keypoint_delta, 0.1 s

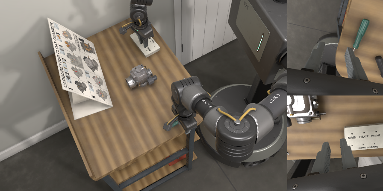R -127 1053 881, -1 100 0, -62 -1 79, 20. L 32 1101 471, 0 100 0, -47 0 89, 40. Base. Camera 1989, -10 86 49, 99 12 0

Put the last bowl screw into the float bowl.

R490512564513500516489500486 L500500500 B500500500
